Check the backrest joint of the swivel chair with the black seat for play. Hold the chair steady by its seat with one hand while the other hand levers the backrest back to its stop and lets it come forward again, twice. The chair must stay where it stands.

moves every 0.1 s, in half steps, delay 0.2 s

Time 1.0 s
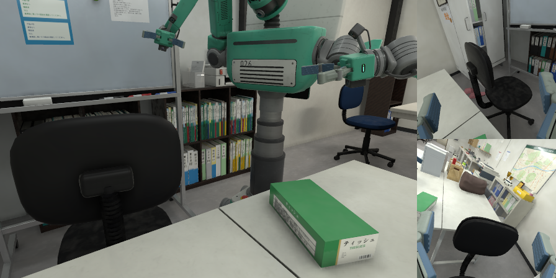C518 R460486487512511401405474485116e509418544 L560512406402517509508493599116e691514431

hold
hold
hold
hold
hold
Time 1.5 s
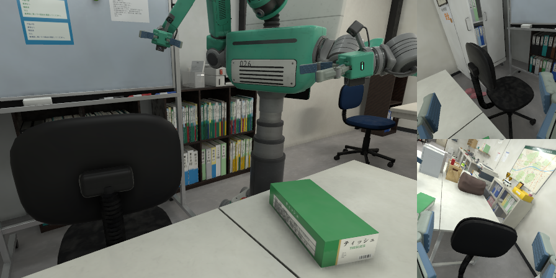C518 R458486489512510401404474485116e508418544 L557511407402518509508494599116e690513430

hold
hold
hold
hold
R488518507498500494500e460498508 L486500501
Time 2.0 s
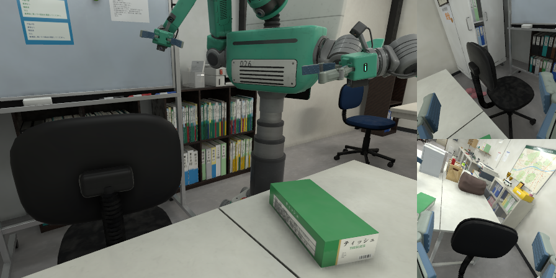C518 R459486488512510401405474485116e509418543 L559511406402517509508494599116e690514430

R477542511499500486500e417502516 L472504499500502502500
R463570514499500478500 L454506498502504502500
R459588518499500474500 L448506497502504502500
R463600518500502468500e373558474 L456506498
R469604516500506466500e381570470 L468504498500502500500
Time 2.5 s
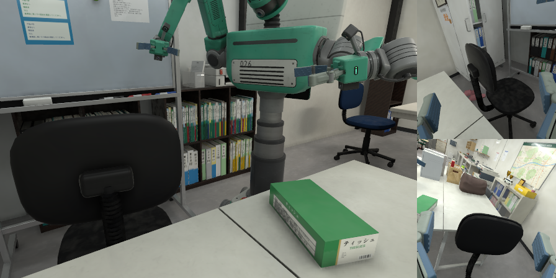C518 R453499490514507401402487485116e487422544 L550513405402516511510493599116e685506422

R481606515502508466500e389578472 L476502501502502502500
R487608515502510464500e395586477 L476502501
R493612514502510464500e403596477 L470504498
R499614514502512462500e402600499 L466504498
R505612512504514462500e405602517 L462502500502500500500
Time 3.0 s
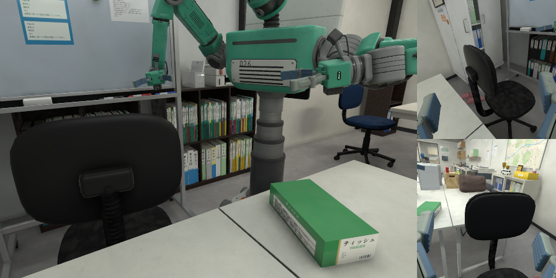C518 R448528493509504400402519492116e457443538 L542515404402515513512492599116e677495415

R511610513504516462500e419610512 L460502500
R517608511502516464500e438616495 L458500502
R522608509502516466500e450622491 L456502500502500500500
R524604507502518466500 L450502499502498498500
R524602509502520466500e455624528 L442502501502496498500
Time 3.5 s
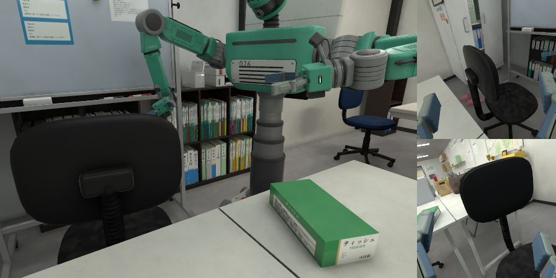C518 R451557495496504400414550505116e437473539 L531517403402515513512490599116e667492408

R524600509500520466500 L428500502502492496500
R524600509500520468500 L416500506504488492500
R524600507500520468500 L409494509505484486500
R524598509498522468500e496624532 L407492513503478482500
R522596509496524470500e504622534 L413488520503476478500e395456479
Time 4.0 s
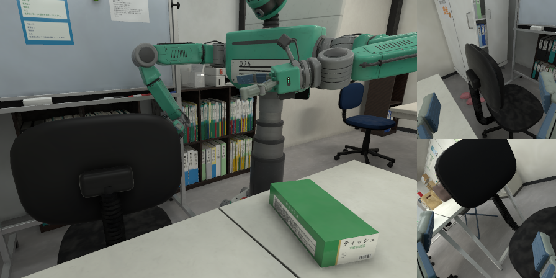C518 R457585496479507402435574519116e430506545 L512518404402521506503486599116e648490400

R519598511495524472500e517618525 L423488522503474474500e396442489
R520598509495524472500 L437488521501476472500e400424503
R517598511494526470500e530612538 L445490521502478470500
R513598511491526472500e536608542 L449494519502480470500
R507598512491528474500e547600530 L453498520502482468500
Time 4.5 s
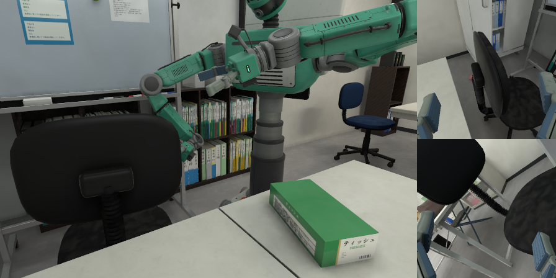C518 R461608498462510408459588526116e433531550 L494516408409540489482485597116e627479397

R505596510491528474500e553592521 L455504518500486468500
R501594512489530475500e556590537 L457506516502488468500
R497590514489528477500e558582535 L459510516502492468500
R491586514489528479500 L457512514502494468500
R487580511489528481500 L457518512504496468500
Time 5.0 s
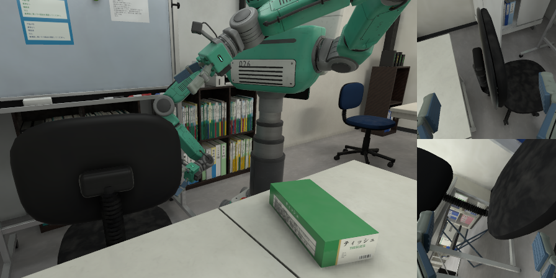C518 R462637501441512420490597522116e449561561 L480518413428566478465492593116e599456409

R485572511489526481500 L457522510504498468500
R484560509489522485500 L461522510503502472500
R486550509491518488500 L468520508503502478500
R490538507494514492500 L476514505503502484500
R492526506496512494500 L484510503503502488500
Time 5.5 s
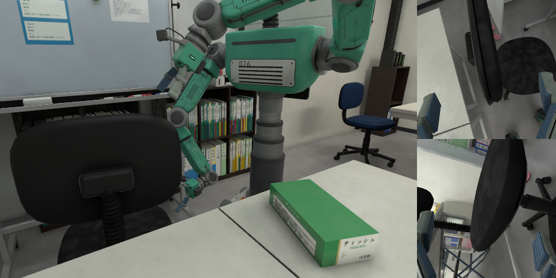C518 R459654503427513432506599512116e462573564 L470523415446582480464499593116e582455415

R496512502
L500500500
L504498500500500500500
hold
hold
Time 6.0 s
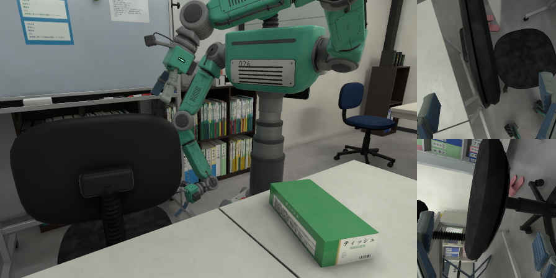C518 R457659504423514437511599509116e468577564 L466526415452586481464500593116e575459417

L502496502
hold
R502494500 L504494502
L506494500
R502494500 L506494500
hold
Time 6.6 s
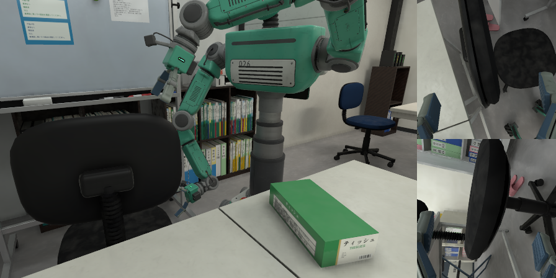C518 R457659504424514437511599509116e468577564 L467525416452586482464500593116e575459417

hold
R498498496 L500502500
R479502479 L488524493
R456508458 L475552487
R439510443 L463574480
R435512439 L459578478500500502500
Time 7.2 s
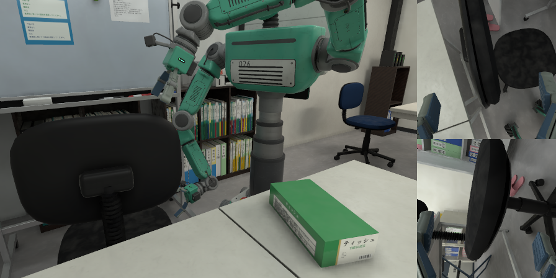C518 R454660502424514437511599509116e468577562 L465529415452586482465500593116e572462417

R441510447 L465568482
R454506460 L473552489
R471502475 L482534493
R483500485 L490520495
L496506498
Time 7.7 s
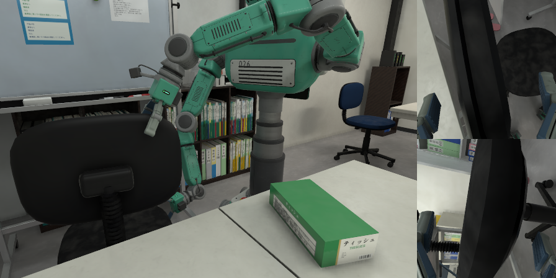C518 R439663488423513437510599509116e474577555 L455547410452586482465500594116e563475419

R498496498500502500500
hold
hold
R502496502500500500460 L504498500500500500460
R502496502500500500460 L504498500500500500460
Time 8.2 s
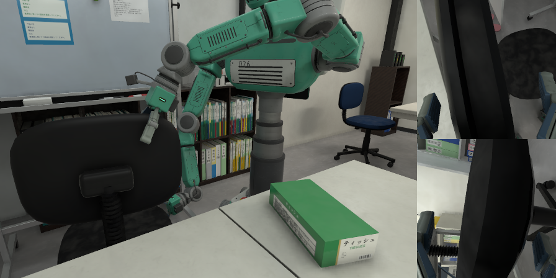C518 R437663487423514438511599509116e475578554 L454548410452586482465500593116e562476419

R502496500500500500460 L504496500500500500460
hold
R502496500500500500460 L502496500500500500460
R502496502500500500464 L502498502500500500460
L504496502500500502460
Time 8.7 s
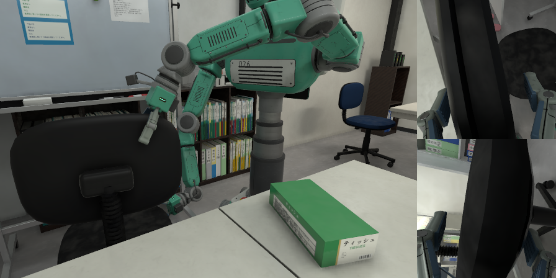C518 R438664487423515438512599509073e475578554 L454549410452586482465500594076e562476419

L504494502500500502460
L504494500500500500460
L504496500500500500468
hold
hold
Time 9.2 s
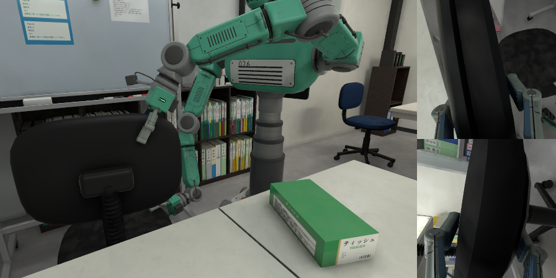C518 R438664487423515438511599509071e475578554 L454549409452586482464500593052e562476419

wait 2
R498494502 L506492496508502504500
R498500504 L511488489518502507500
R498500508 L513482481527500511500
R495500510 L513480475531498514500
R495500512 L511480473531498514500
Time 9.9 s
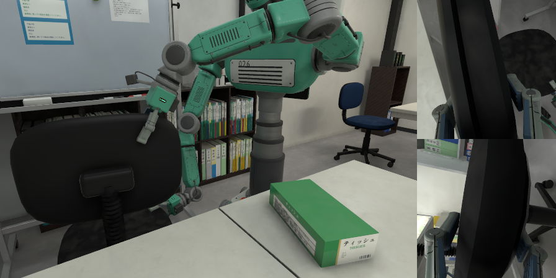C518 R437664487423514437511599509071e476578554 L455548409450586487465494594053e563478417

R495500516 L512480469531496516500
L512480469529496516500
R495500518 L512482471525494515500
L509484474519494513500
hold
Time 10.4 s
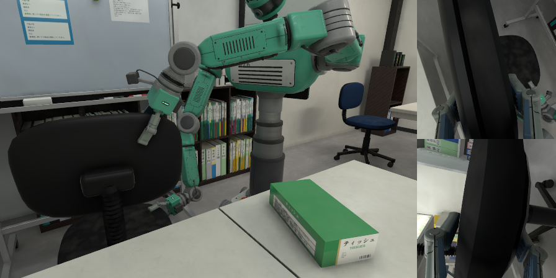C518 R437664487424514437511599509071e475578554 L456546405445583506468473591053e570485411

hold
hold
R495500518 L507488484506494506500
R495500516 L504490492498496502500
R497500512 L502494498488496499500
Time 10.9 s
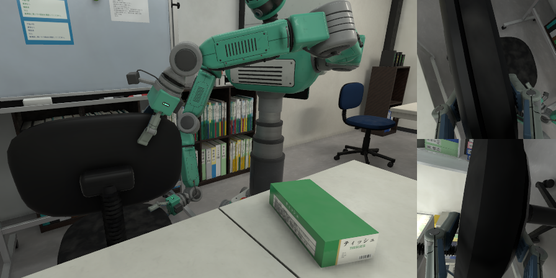C518 R437664487424514436511599509071e475578554 L456546405444583506468471590053e571487410

R499500510 L500496502484496497500
R500500508 L500498504480496495500
R502500506 L500500506478498495500
R502500504500502500500 L502500504480498495500
R502500502 L502500500484498497500
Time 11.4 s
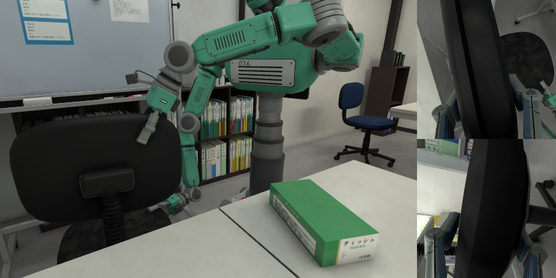C518 R437664487424514437511599509071e476578554 L455548409449586491466489593053e566481415

L502500500
L504500498
R502500504 L504496494504498500500
R502500506 L507492488512498503500
R500500508 L511486481522498507500
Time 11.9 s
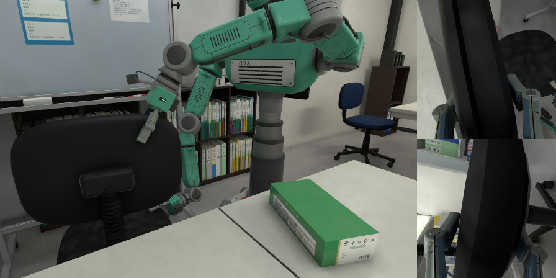C518 R437664487423514437511599509070e476578554 L454548409450585485466497594052e563478417

R499500512 L513484475527498511500
R499500514 L513482473531498512500
R497500516 L514482471531496514500
R497500518 L512482469529496514500
R497500520 L511484473525494513500
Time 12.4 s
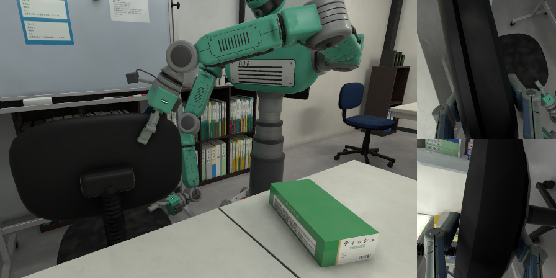C518 R437664487424514437511599509070e476578554 L456546406446584501468478592053e569484411

L509486476519494511500
hold
hold
R497500518 L507488486508496504500
R497500516 L504492492498496502500
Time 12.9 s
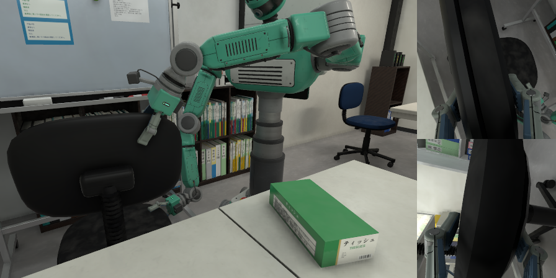C518 R437664487424513436510599508070e476578554 L456546405444582506468471590053e571486410

R499500514 L502496500488496497500
R499500510 L500498504484496495500
R502500508 L500500504482496495500
R502500506 L500500504482496495500
R502500504 L502502502484496495500
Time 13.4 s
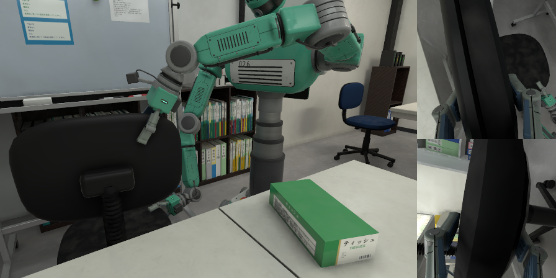C518 R437664487424513437510599508070e476578554 L455547408448585495467485593053e567482413

R502500502 L502500500486496495500
L502500498
L504500498494498496500
hold
hold
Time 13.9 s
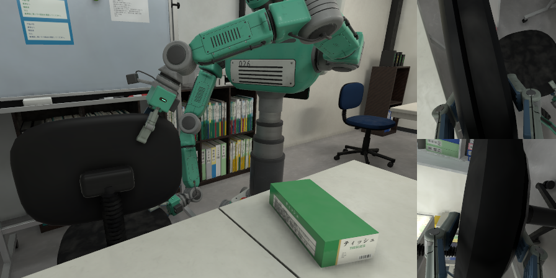C518 R437664487423513437510599508070e477578554 L454548409450585486466496594053e563478417

R504500502500500498537 L504500498496498498540
R506500504 L504498498496498498540
L504498498496498498540e492494510
L506496498496498498540
R506496504 L506496498496498498540
L504494502498498498538
R504496502 L504492502
R506496504 L506488502498500500500
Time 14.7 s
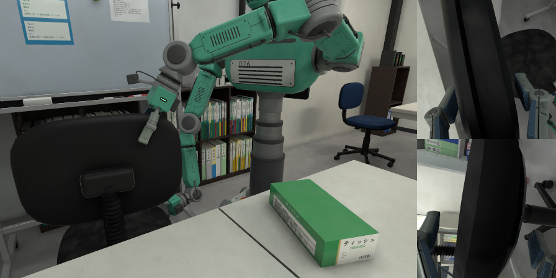C518 R438664488423514437511599508108e476579554 L455548409451586484465497594086e563476418

R519492513 L514478505
R533488526 L522462507
R552486545 L535438512
R569484558 L547418516
R579482566500500502500e486502529 L553408519
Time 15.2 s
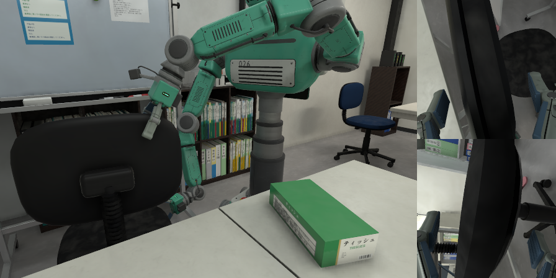C518 R441664490423514437511599509108e474578557 L457544410451586483465498594100e565472418

R579482564 L553410519
R565486553 L543426514
R548490540 L531444512
R525492521 L518470507
hold
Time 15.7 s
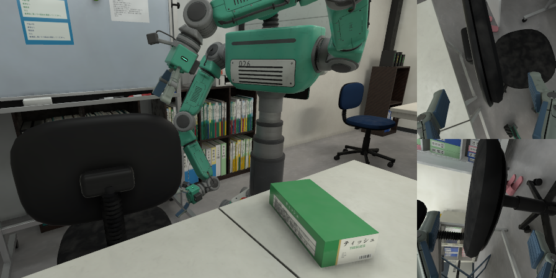C518 R461660506423514437511599509108e470578566 L470522414451585483465498594100e580456416

hold
hold
R502498500
hold
hold
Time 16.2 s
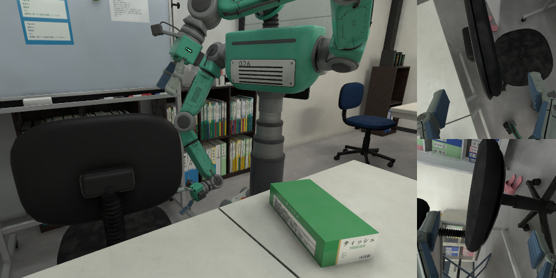C518 R463660508423514437511599509108e470579566 L471520415451586484465498594100e580456416

hold
hold
hold
hold
hold
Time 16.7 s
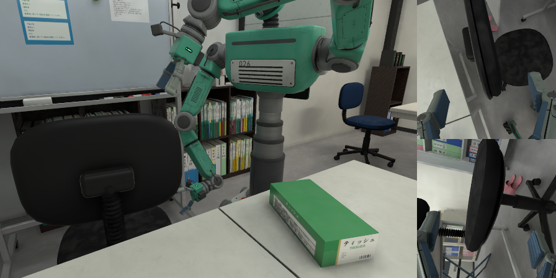C518 R463660508423514437511599509108e470579566 L471520415451586484465498594100e580456416

hold
hold
hold
hold
hold
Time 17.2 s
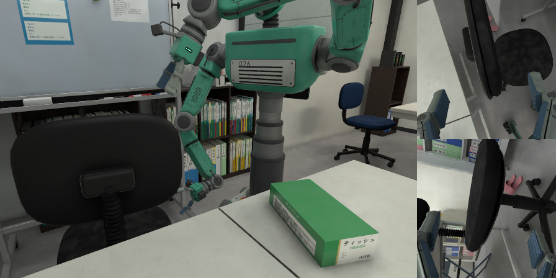C518 R463660508423514437511599509108e470579566 L471520415451586484465498594100e580456416

done
